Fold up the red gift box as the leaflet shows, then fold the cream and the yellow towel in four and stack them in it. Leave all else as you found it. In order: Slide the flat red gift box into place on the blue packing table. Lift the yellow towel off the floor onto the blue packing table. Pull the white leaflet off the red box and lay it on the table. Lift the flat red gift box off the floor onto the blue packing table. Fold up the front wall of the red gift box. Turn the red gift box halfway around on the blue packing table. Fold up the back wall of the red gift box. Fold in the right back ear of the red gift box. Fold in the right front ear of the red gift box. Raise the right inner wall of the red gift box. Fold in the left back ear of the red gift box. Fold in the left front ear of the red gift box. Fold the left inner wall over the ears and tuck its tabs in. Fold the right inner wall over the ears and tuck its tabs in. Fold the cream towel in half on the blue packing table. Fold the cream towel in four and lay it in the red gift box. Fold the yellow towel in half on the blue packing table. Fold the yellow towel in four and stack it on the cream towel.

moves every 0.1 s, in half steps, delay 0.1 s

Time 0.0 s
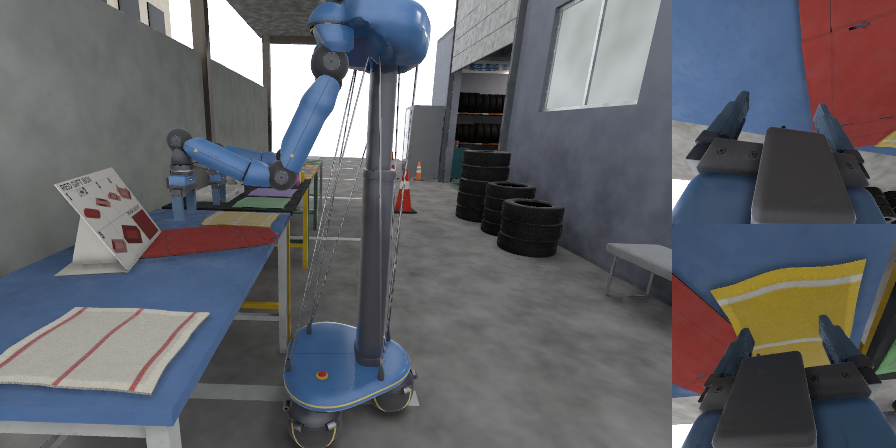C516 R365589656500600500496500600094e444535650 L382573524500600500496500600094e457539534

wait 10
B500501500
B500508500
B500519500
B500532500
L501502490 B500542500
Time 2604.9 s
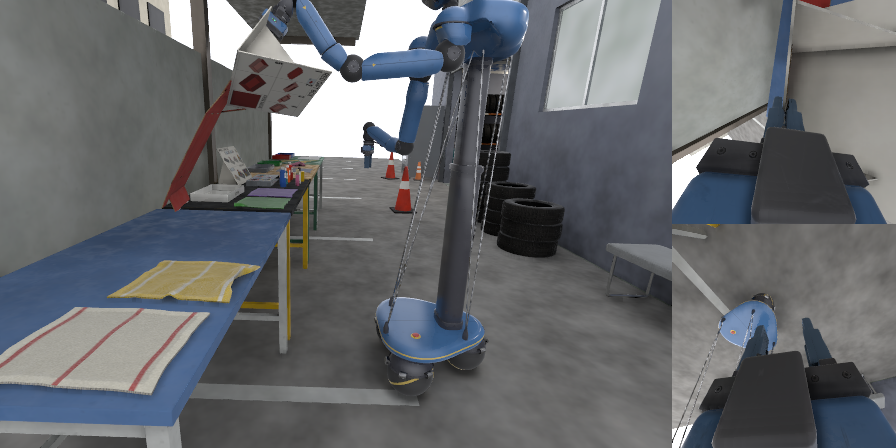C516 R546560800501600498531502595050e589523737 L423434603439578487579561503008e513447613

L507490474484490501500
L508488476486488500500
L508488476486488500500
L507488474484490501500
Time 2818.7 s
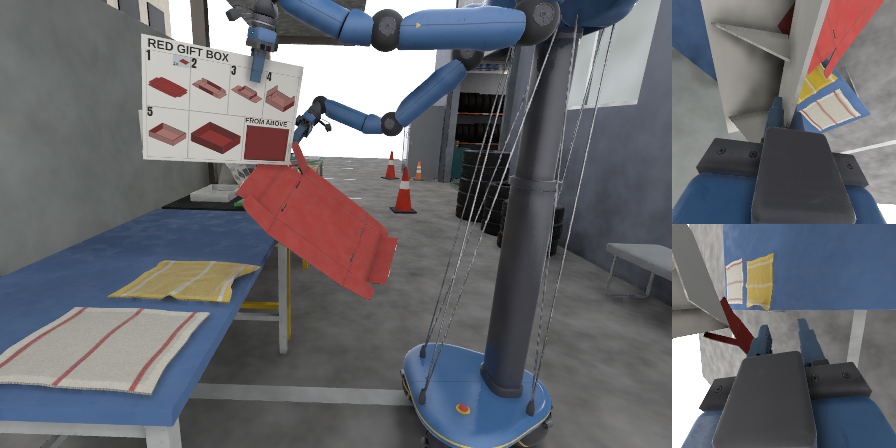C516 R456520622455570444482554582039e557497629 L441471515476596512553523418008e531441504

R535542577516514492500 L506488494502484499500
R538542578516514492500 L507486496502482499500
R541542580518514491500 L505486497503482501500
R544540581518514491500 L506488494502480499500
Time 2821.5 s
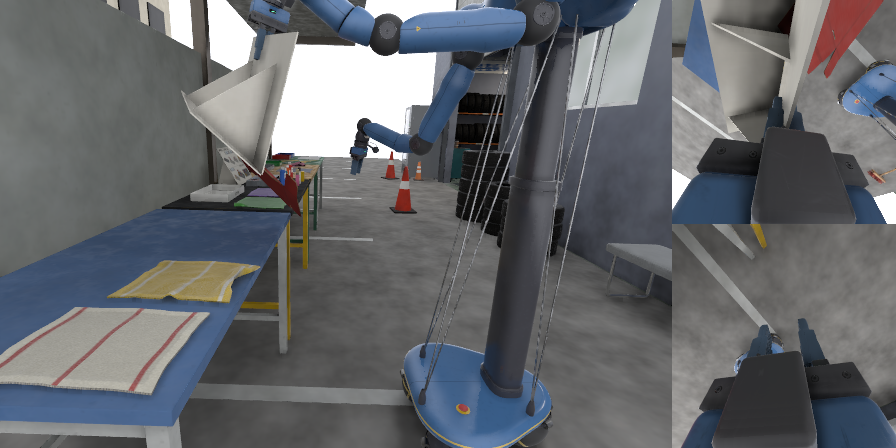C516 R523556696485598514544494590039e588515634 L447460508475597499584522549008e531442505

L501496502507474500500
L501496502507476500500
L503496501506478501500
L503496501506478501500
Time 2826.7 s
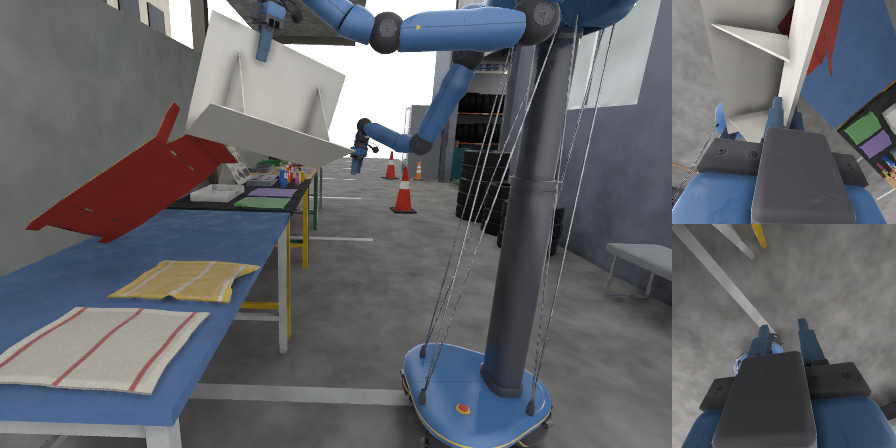C516 R523556696485598514544494590039e588515634 L447459508476597500462491592008e531442505

L501496502474602500500
L501496502472602501500
L502496499478588502500
L502496499497514502500
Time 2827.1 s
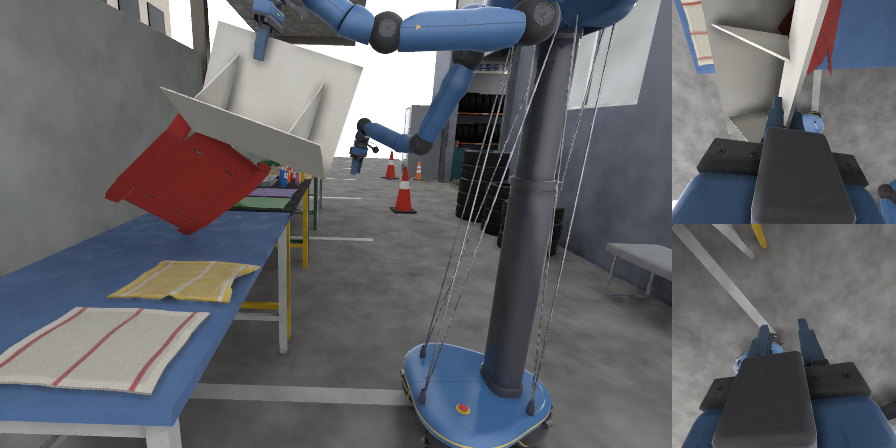C516 R523556696485598514544494590039e588515634 L447460509476597499537510593008e531442505

L500494500517432504500
L500496500524396504500
L503498501524396501500
L503496501526400500500
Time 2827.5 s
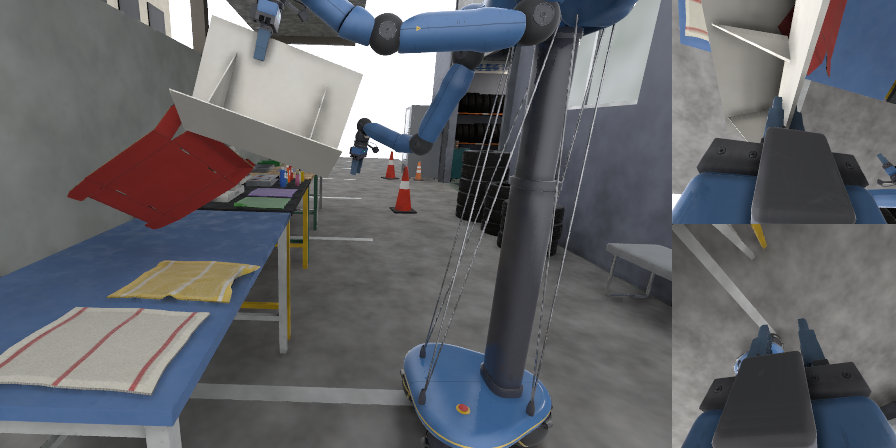C516 R523556696485598514544494590039e588515634 L447459508475597498472494596008e531442505

L503496501527400502500
L502496499527398502500
L502496499527398502500
L502496499527398502500
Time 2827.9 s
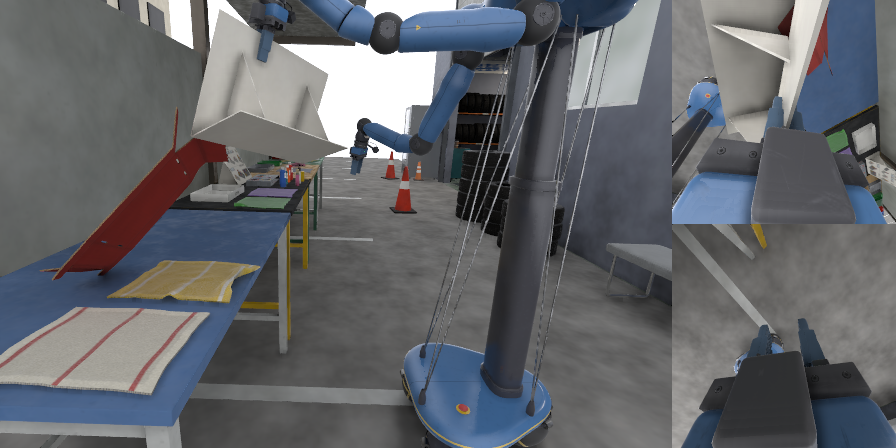C516 R523556696485598514544494590039e588515634 L447459508476597499413479544008e531441505

L503496501527398502500
L503496501527398502500
L503496501523412502500
L503498501504486502500
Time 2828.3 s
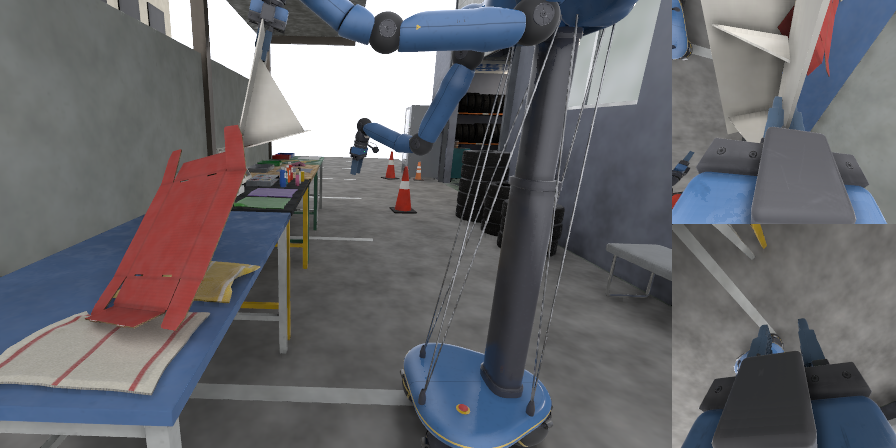C516 R523556696485598514544494590039e588515634 L447459508475597499408476468008e531442505

L503498501484568501500
L501496502476600499500
L502496499474600500500
L502496499474602500500
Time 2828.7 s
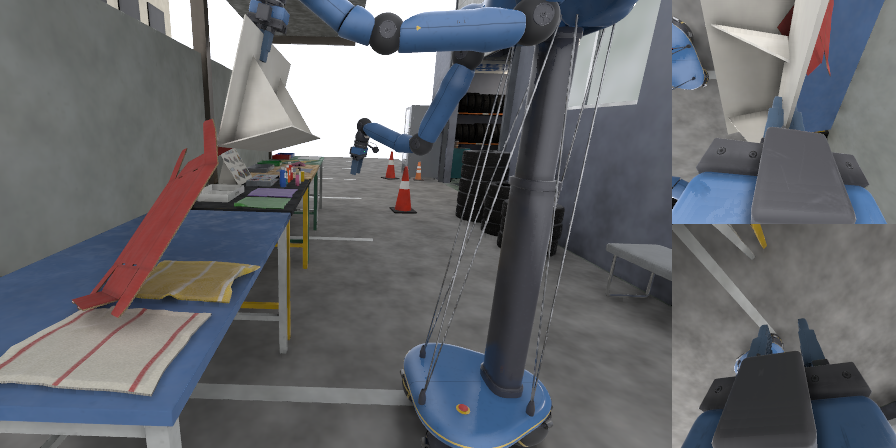C516 R523556696485598514544494590039e588515634 L447459509475597499408477533008e531442505

L502496499474602500500
L502494499474602500500
L503494501472602501500
L501496502472604501500
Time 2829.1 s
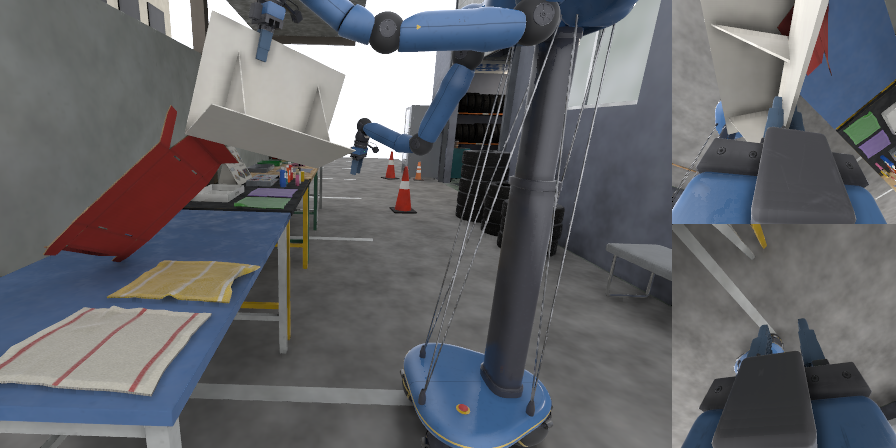C516 R523556696485598514544494590039e588515634 L447459508476597500462491592008e531441504

L501498502472604501500
L503496501474604500500
L502496499477588501500
L502496499497512502500
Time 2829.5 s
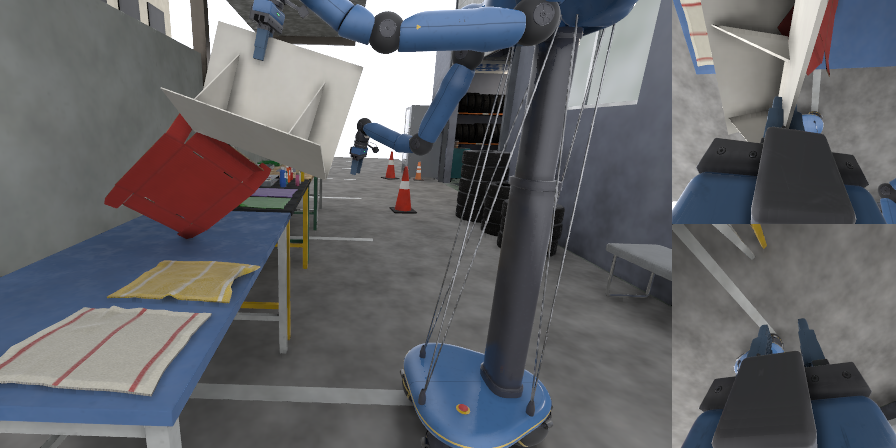C516 R523556696485598514544494590039e588515634 L447459508476597499537510592008e531441505

L501496502517432504500
L502496499525398503500
L502496499526396500500
L503496501526398500500
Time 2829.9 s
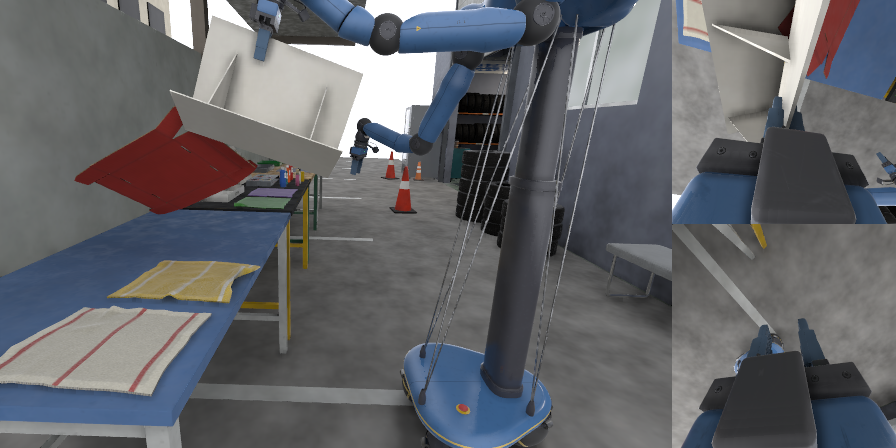C516 R523556696485598514544494590039e588515634 L447459508475597500473493596008e531442505

L503496501526398500500
L503496501526398500500
L502496499526398500500
L502498499527398502500
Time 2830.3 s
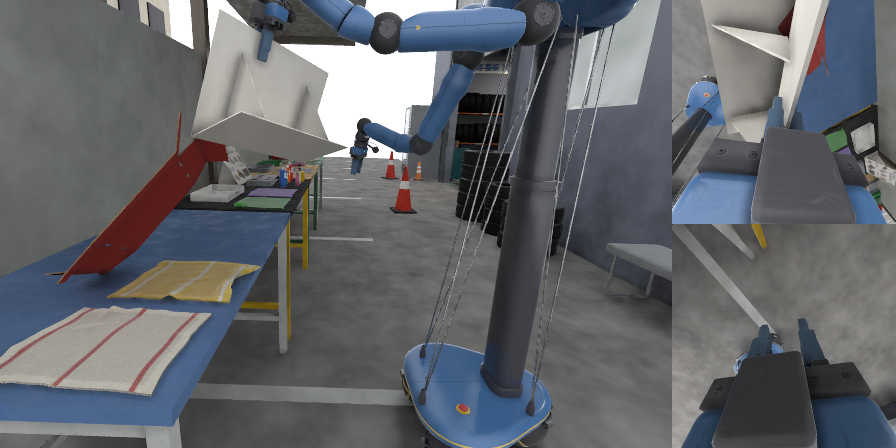C516 R523556696485598514544494590039e588515634 L447459508476597499413478544008e531442505

L503498501527396502500
L503498501526396500500
L503496501523412499500
L502496499506488501500
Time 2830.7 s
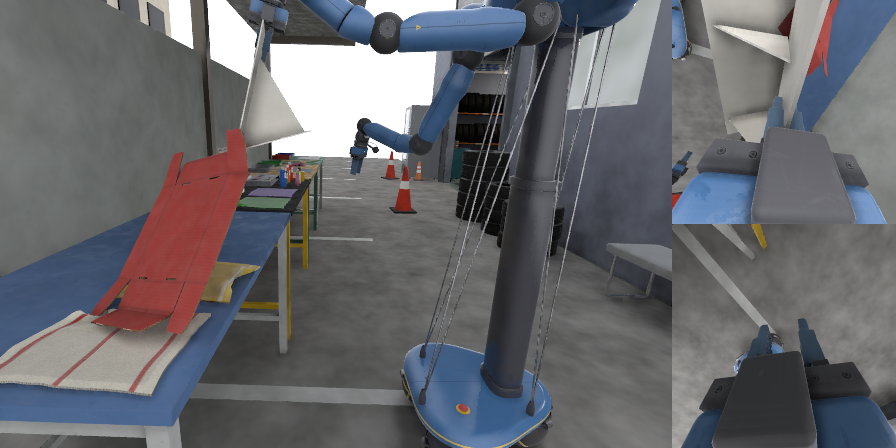C516 R523556696485598514544494590039e588515634 L447459509476597499408477467008e531441505

L502496499484566501500
L503496501474600500500
L503496501474602500500
L503496501476600499500
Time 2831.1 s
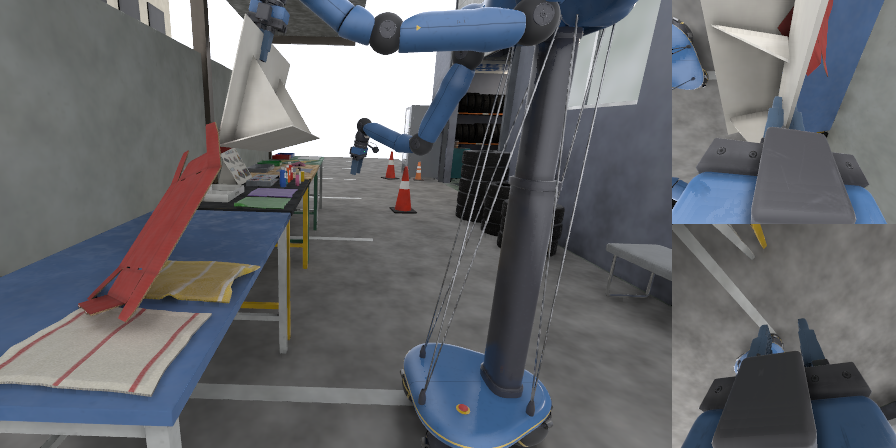C516 R523556696485598514544494590039e588515634 L447459508475597499408477532008e531442505

L503496501476602499500
L500496500474604500500
L502496499472604501500
L503496501472602501500
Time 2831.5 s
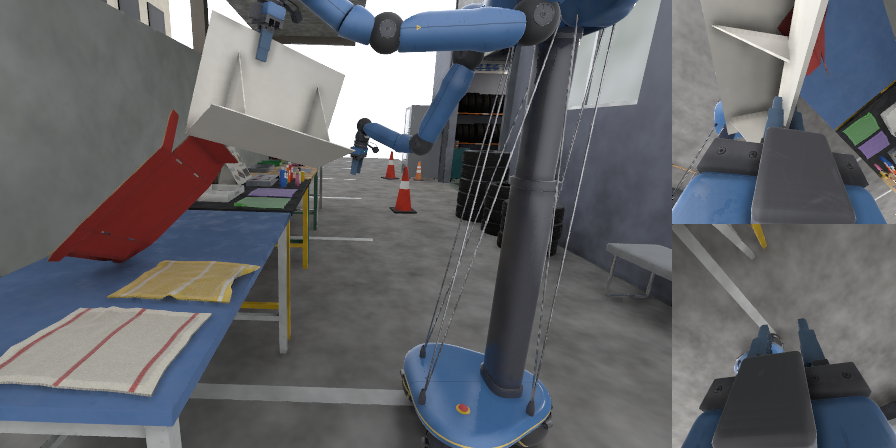C516 R523556696485598514544494590039e588515634 L447459508475597500462491592008e531442505

L503498501473602498500
L501496502473604498500
L503496501476596499500
L503498501486558500500
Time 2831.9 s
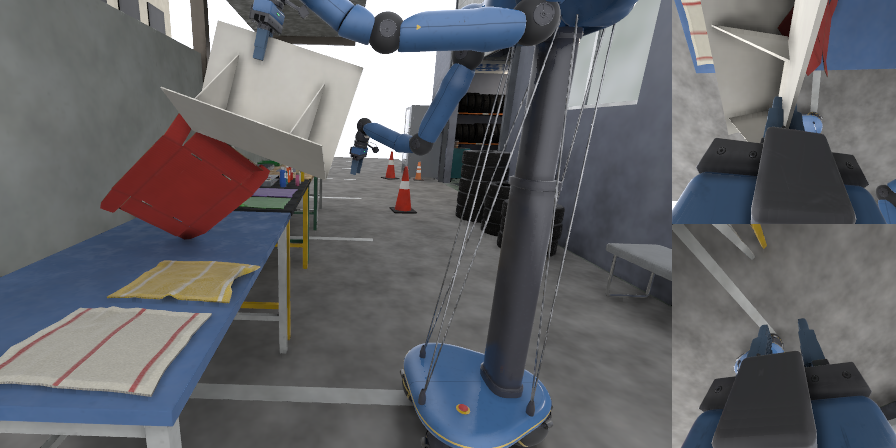C516 R523556696485598514544494590039e588515634 L447459509475597500538510592008e531442505

L502498499496518500500
hold
L502496499497500502500
hold
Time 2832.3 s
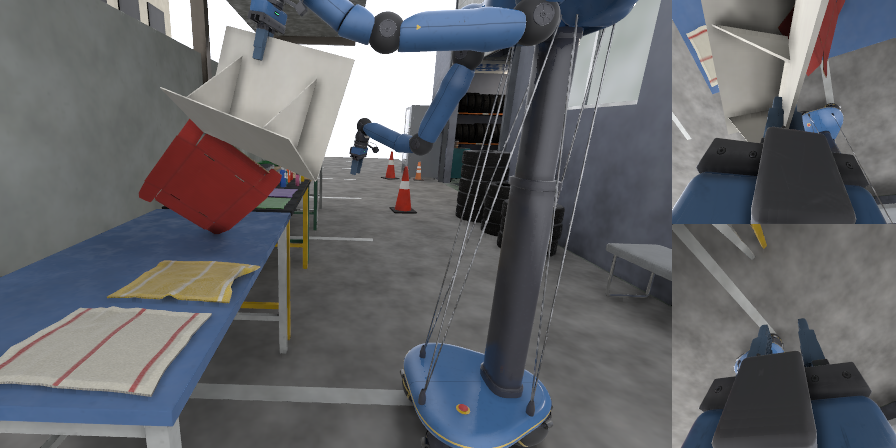C516 R523556696485598514544494590039e588515634 L447459508476597500545512588008e531442505

hold
hold
hold
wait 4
L503496501510456501500
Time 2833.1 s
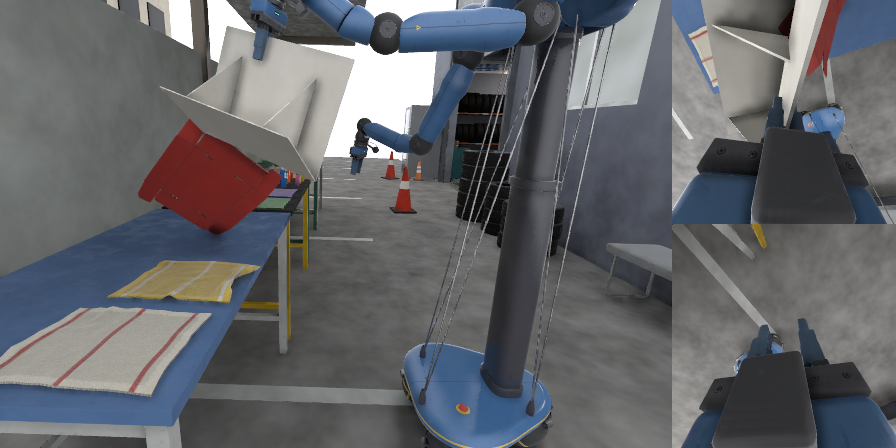C516 R523556696485598514544494590039e588515634 L447459508475597499545512588008e531442505

L503496501523410502500
L502496499525396503500
L502498499524398501500
L503496501526398500500
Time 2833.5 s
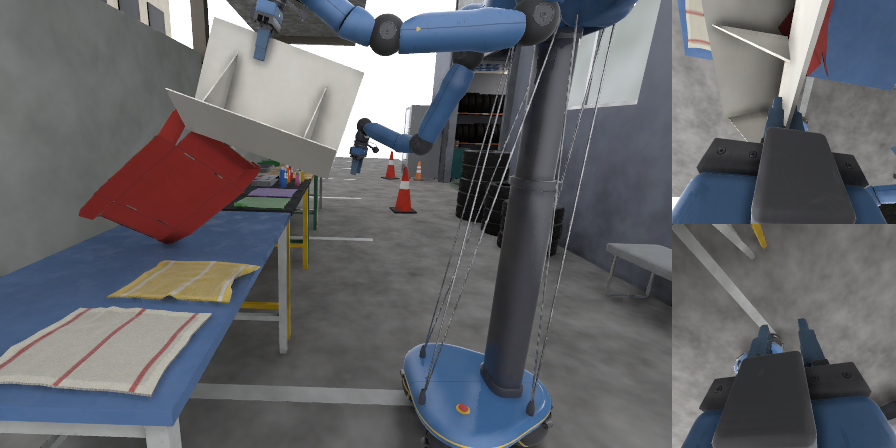C516 R523556696485598514544494590039e588515634 L447459508475597499482496598008e531442505

L503496501526398500500
L502496499526398500500
L502496499527398502500
L503496501525398503500
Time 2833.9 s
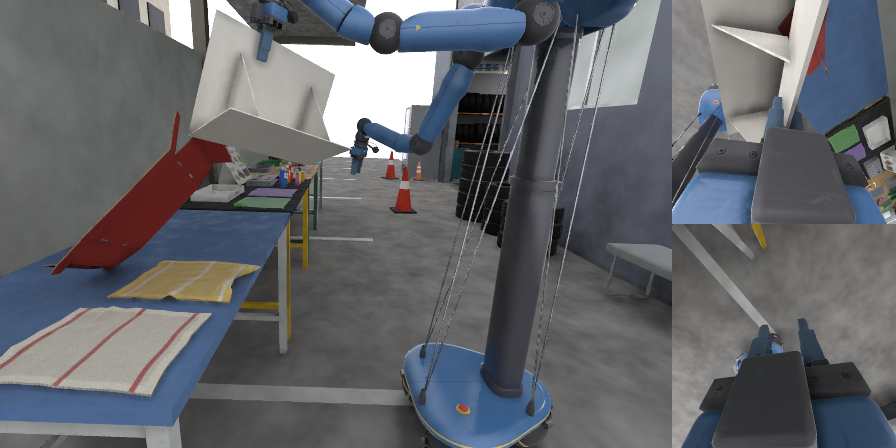C516 R523556696485598514544494590039e588515634 L447459508476597499418480553008e531442505

L503498501527396502500
L503496501527398502500
L502496499524412501500
L502496499504486500500
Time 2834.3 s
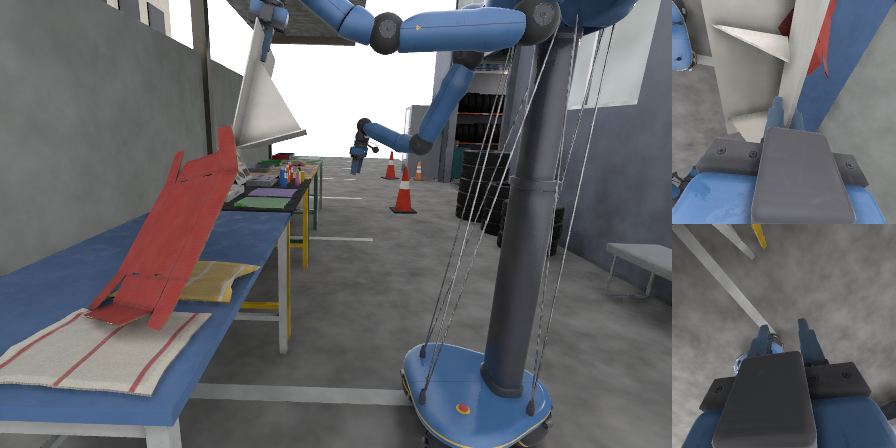C516 R523556696485598514544494590039e588515634 L447459509475597499406476475008e531442505

L502496499483566499500
L501496502477602501500
L501498502477604501500
L502498499474600500500
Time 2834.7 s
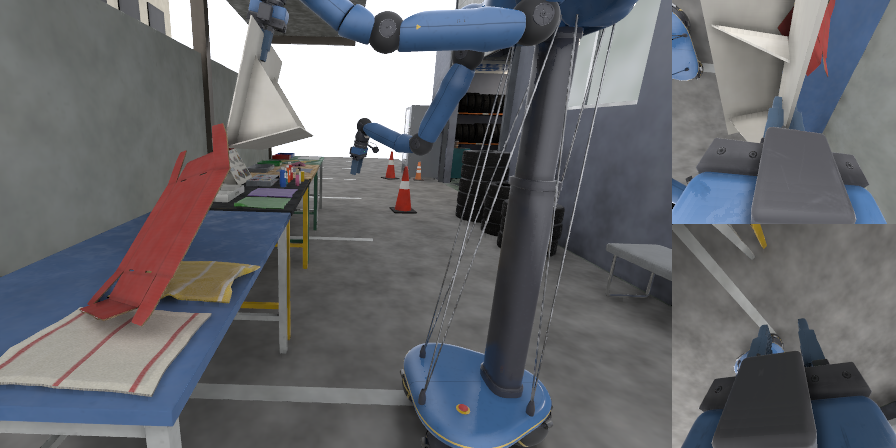C516 R523556696485598514544494590039e588515634 L447459509476597500406476523008e531442504

L502496499472598501500
L503496501474602500500
L504496502473604498500
L503496501473602498500
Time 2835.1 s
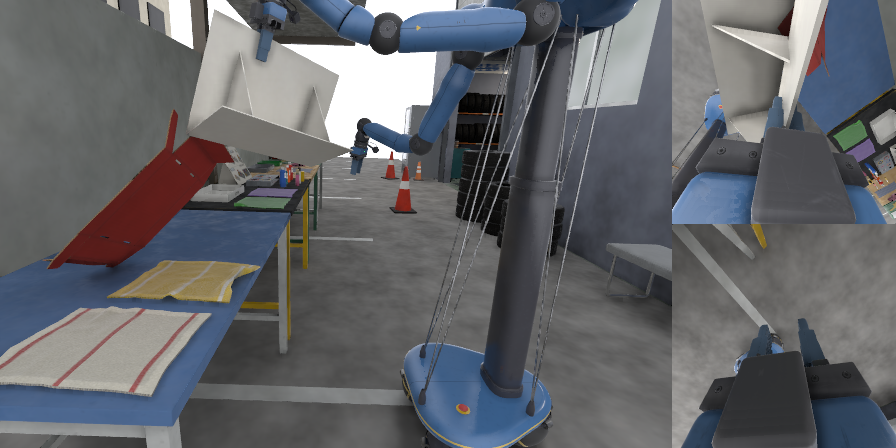C516 R523556696485598514544494590039e588515634 L447459508476597500452488587008e531442505

L501496502474602500500
L502496499474604500500
L502496499478588499500
L503496501496514500500
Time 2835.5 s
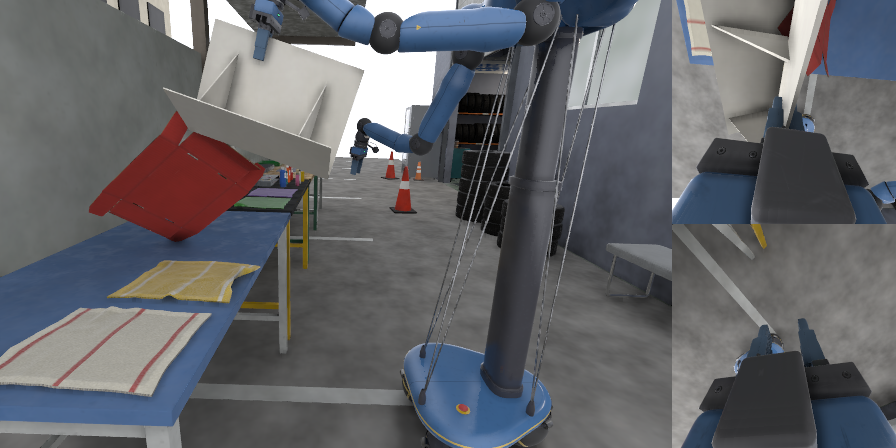C516 R523556696485598514544494590039e588515634 L447459508475597499529508595008e531441505

L503496501515434502500
L502496499523398502500
L502496499524396501500
L503496501526398500500
